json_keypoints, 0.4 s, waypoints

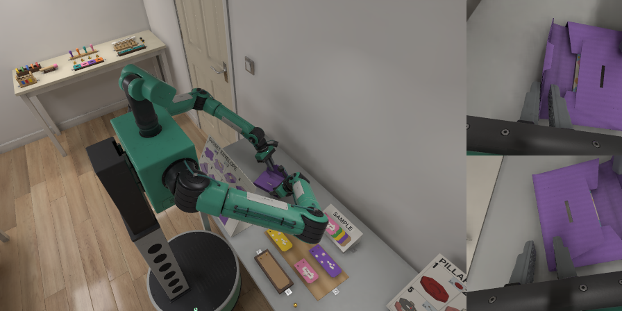R 505 -137 33, -22 59 -78, 95 30 -4, 24. L 596 -12 41, 16 -47 -87, -95 -32 0, 12. Base. Camera -78 -850 1234, 33 62 -71, 84 -53 -8
{"right": {"points": [531.9, -208.3, 126.1, 484.5, -143.9, 34.1, 526.1, -130.7, 32.2]}, "left": {"points": [576.0, 44.4, 145.3, 580.5, -17.5, 41.3, 610.6, -7.2, 41.3]}, "base": [0.0, 0.0, 0.000]}

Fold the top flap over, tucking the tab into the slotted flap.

{"right": {"points": [531.0, -208.8, 119.5, 483.4, -144.5, 27.3, 525.6, -131.4, 25.3]}, "left": {"points": [574.4, 46.2, 143.9, 583.5, -15.2, 40.5, 606.4, -6.9, 40.5]}, "base": [-0.2, 0.0, 0.000]}
